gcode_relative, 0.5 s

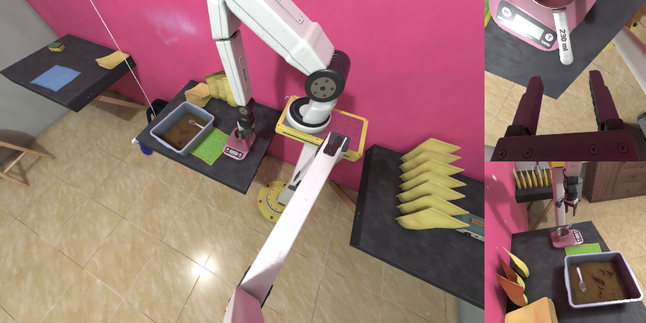R 326 1 784, -1 0 -100, -76 -65 0, 45. Camera 138 424 1426, 20 -40 -89, -90 -44 0

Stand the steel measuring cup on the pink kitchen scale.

G91 G1 X-2.5 Y2.9 Z19.4 A-0.2 B-0.7 C0.0 S45.4
